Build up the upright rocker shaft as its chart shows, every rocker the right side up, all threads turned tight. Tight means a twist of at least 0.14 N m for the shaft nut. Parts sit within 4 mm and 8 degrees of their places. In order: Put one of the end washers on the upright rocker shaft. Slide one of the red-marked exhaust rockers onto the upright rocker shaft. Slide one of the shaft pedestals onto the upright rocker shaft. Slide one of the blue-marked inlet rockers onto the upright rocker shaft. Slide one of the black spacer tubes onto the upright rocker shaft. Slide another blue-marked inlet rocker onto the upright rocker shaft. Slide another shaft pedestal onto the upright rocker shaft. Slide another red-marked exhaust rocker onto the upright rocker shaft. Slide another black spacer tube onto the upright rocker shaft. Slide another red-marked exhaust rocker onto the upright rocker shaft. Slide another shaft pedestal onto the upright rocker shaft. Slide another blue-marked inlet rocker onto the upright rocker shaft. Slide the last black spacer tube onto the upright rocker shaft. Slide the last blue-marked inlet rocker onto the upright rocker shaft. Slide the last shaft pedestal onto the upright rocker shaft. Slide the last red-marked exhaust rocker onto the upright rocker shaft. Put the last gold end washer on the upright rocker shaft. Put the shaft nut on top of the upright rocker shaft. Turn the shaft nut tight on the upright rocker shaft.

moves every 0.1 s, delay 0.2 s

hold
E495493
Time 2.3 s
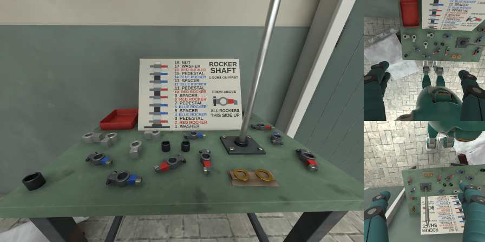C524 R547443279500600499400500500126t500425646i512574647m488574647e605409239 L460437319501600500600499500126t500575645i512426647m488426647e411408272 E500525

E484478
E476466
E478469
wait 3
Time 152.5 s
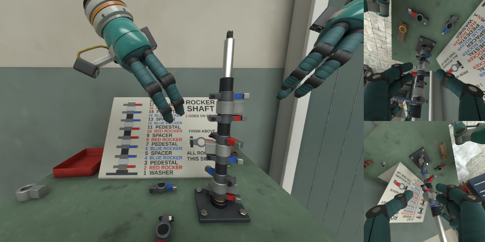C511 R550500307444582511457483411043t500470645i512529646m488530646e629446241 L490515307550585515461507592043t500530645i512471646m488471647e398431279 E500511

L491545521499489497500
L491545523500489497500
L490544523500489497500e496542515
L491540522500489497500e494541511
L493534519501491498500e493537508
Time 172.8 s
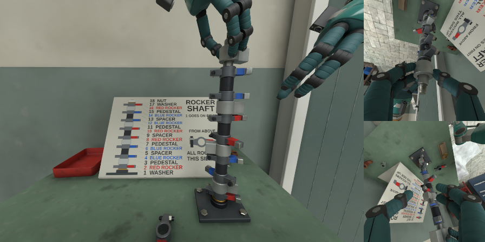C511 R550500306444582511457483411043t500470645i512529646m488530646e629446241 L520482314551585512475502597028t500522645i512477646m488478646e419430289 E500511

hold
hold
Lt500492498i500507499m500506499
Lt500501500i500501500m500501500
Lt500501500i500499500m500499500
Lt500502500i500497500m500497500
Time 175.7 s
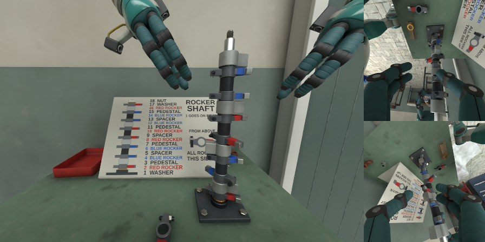C511 R550500306444582511457483411043t500470645i512529646m488530646e629446241 L497499306553584486517505598046t500532646i512469647m488469647e397448288 E500511

L496529497498515500500e505518509
L496529497498515500500e508516509
L496530496499514500500
L496530496499514500500
L496529496499515500500
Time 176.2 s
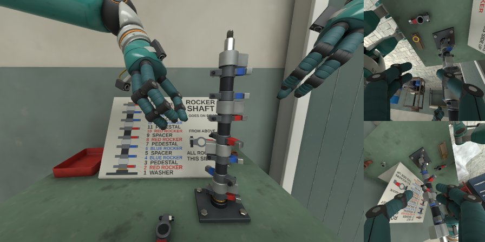C511 R550500307444582511457483411043t500470645i512529646m488530646e629446241 L494515303547583469545507589046t500532646i512469647m488469647e400458292 E500511

L496529496499515500500
L496529497499515501500
L496529496499514501500
L496529496499514500500
L496529496499515500500
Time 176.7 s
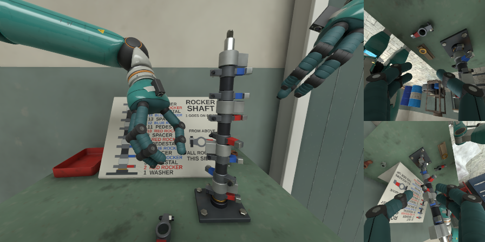C511 R550500307444582511457483411043t500470645i512529646m488530646e629446241 L492531301536582456568510573046t500532646i512469647m488469647e406469297 E500511

L496529496499515501500
L497528496499514501500
L497525496499513501500
L497521497499510501500
L498516498500507500500
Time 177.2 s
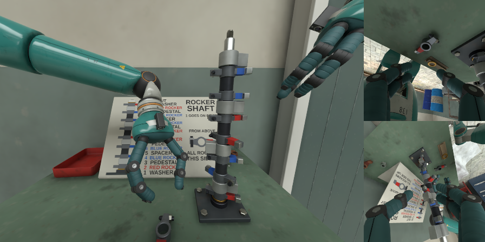C511 R550500307444582511457483411043t500470645i512529646m488530646e629446241 L489547298521581445585512551046t500532646i512469647m488469647e413480300 E500511

L499510499500505500500e507502502
hold
hold
hold
L501509498t500499500i500501500m500501500
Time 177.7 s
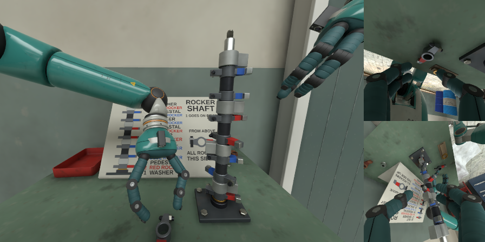C511 R550500307444582511457483411043t500470645i512529646m488530646e629446241 L488553298515581443590513542046t500532646i512469647m488469647e417481301 E500511

L502517496500499500500t500495499i500504499m500504499
L502519496500498500500t500497500i500503500m500503500
L502517498t500494499i500505499m500505499
L501515499t500501500i500501500m500501500
L501511500t500501500
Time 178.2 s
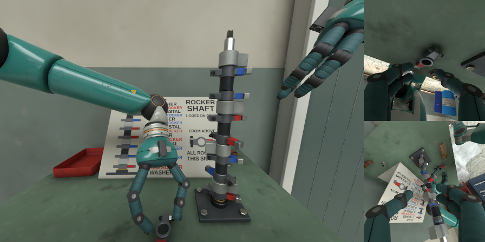C511 R550500307444582511457483411043t500470645i512529646m488530646e629446241 L489560296516581443589513543040t500528645i512472647m488472646e417486301 E500511

L501506500
L500502500
Lm500499500
hold
Lt500492500i500509500
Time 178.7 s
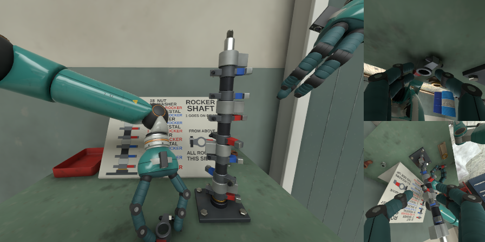C511 R550500307444582511457483411043t500470645i512529646m488530646e629446241 L489564296516581443589513543039t500528645i512473646m488473646e418488300 E500511

Li500512498
Li500512497
Li500512497
Lt500497500i500513496
Lt500495500i500513496
Lt500492499i500514494
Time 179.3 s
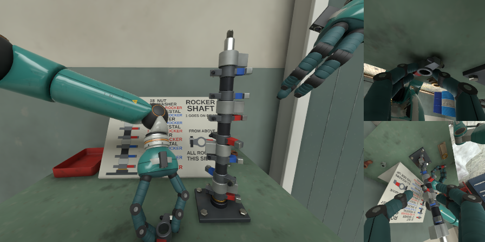C511 R550500307444582511457483411043t500470645i512529646m488530646e629446241 L489564296516581443589513543029t500523646i512482645m488472646e418488300 E500511

Lt500489498i500514494
Lt500486496
Lt500484494
hold
hold
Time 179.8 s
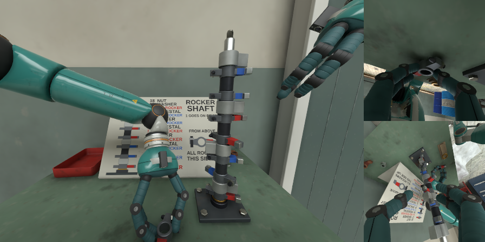C511 R550500307444582511457483411043t500470645i512529646m488530646e629446241 L489564296516581443589513543028t500523647i512484645m488472646e418488300 E500511

hold
L500490500
L500479500500499500500
L501468501500497500500
L502459502500494500500
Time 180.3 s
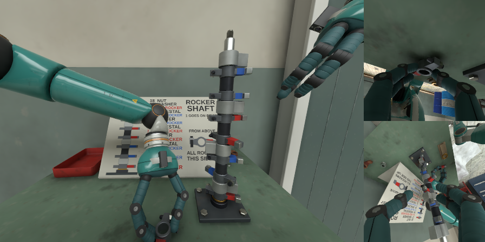C511 R550500307444582511457483411043t500470645i512529646m488530646e629446241 L489561296516581443589513544026t500520646i512482645m488472646e417485300 E500511

L504453503500488500500
L506450503500484500500e483469495
L506450504500482500500e485468494
L506450504499481500500
L507450504499481500500
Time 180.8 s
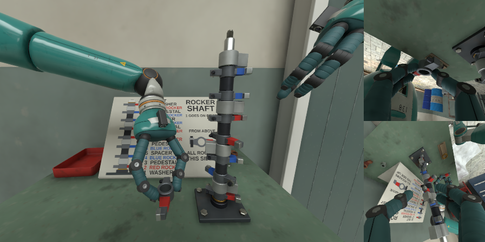C511 R550500307444582511457483411043t500470645i512529646m488530646e629446241 L492537298527581449578512561026t500520646i512482645m488472646e409470298 E500511

L507450504500482500500
L507450504500482500500
L507450503499482500500
L507451503499482500500e493470488
L507451504500481500500
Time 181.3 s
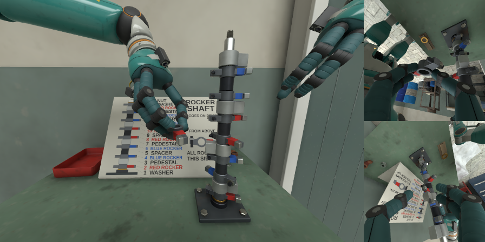C511 R550500307444582511457483411043t500470645i512529646m488530646e629446241 L496509300544581461552512585026t500520646i512482645m488472646e402455293 E500511

L507450504500481500500
L508450503500482500500
L508451504500482500500
L510452505500482500500
L518455509500482500500
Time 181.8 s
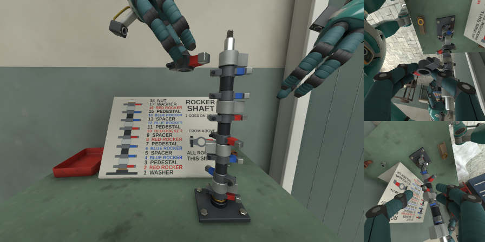C511 R550500307444582511457483411043t500470645i512529646m488530646e629446241 L500482302555581479519512597026t500520646i512481645m488472646e400439286 E500511

L526462514500482500500e524472497
L533474517500485500500
L535486518500489500500
L529495516500493500500
L521499512500496500500
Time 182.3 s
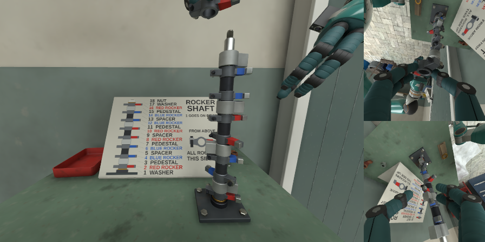C511 R550500307444582511457483411043t500470645i512529646m488530646e629446241 L513462309558581497488513598026t500520646i512481645m488472646e413427286 E500511

L511500506
hold
hold
hold
hold
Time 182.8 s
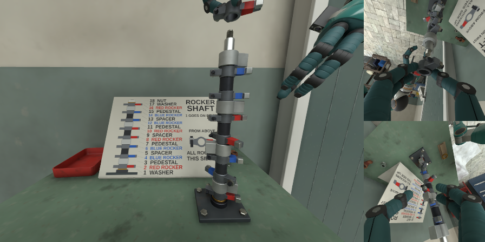C511 R550500307444582511457483411043t500470645i512529646m488530646e629446241 L521461314558581499483513598026t500520646i512481645m488472646e419426287 E500511

L499506501500500499500
L499512501499500498500
L499513501499500498500
L499511500
L499511500
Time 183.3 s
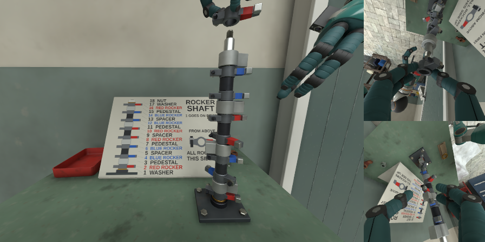C511 R550500307444582511457483411043t500470645i512529646m488530646e629446241 L521465314560580499483514598026t500520646i512481645m488472646e418429288 E500511

L499511500
L500511500
L500511500
L500510499
L500510500
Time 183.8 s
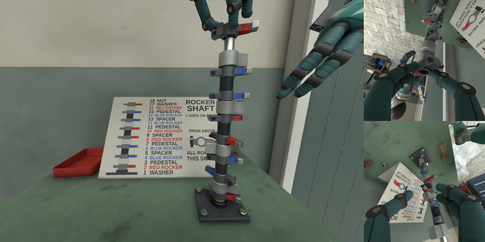C511 R550500307444582511457483411043t500470645i512529646m488530646e629446241 L521471314560580499483514598026t500520646i512481645m488472646e417431289 E500511

L500510500
L500508500
L500504500
hold
hold
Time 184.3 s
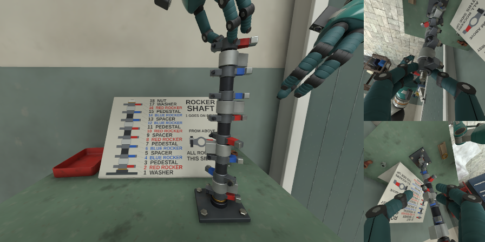C511 R550500307444582511457483411043t500470645i512529646m488530646e629446241 L521476314560580499483514598026t500520646i512481645m488472646e416433290 E500511

hold
L500500500t500501500i500509497
Lt500501500i500501500
Lt500501500i500499500m500498500
Lt500501500i500497500m500497500
Lt500503500i500496500m500495500
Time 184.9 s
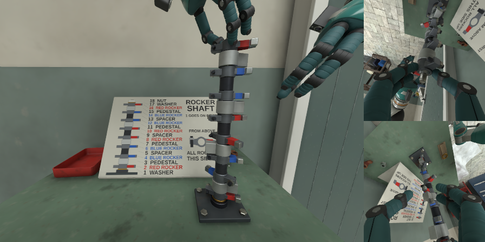C511 R550500307444582511457483411043t500470645i512529646m488530646e629446241 L521476314560580499483514598029t500523646i512481646m488472646e416433290 E500511

Lt500508500i500493500m500494500
Li500493500m500498500
Lm500501500
Lm500504500
hold
